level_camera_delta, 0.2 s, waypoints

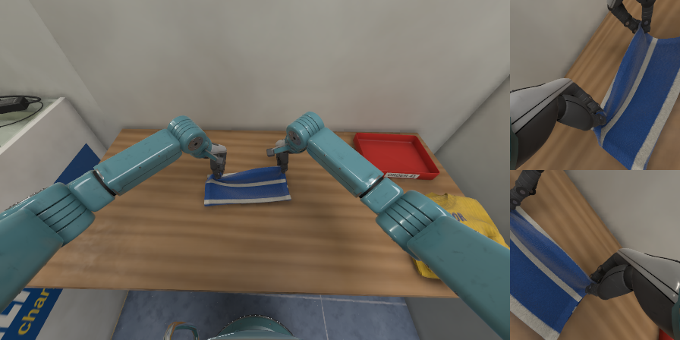R 93 524 447, 4 98 -19, -18 19 97, 0, tips 15 40 125, 22 50 126, 3 47 124. L -121 525 427, -6 98 -18, -33 -19 -92, 0, tips 17 -37 125, 22 -53 126, 6 -49 125. Base. Head 0 50. Camera 581, 0 77 64, 100 0 0

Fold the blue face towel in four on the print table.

R501513510495500499500t505537480i495473486m502489493 L496512510495500502500t502461480i497528486m499510494 B500500500
